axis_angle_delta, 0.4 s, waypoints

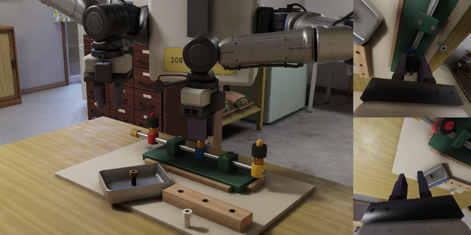R 435 -129 156, 0 0 -100, -12 99 0, 26. L 414 71 97, 0 0 -100, -96 29 0, 28. Base. Camera 1335 248 417, -93 -23 -29, -24 97 0

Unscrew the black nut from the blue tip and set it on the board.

right position: 0.0 0.0 0.0
left rotation: 0.00 0.00 1.00 49.5; gripper: 0.0
base: 0.0 0.0 0.0
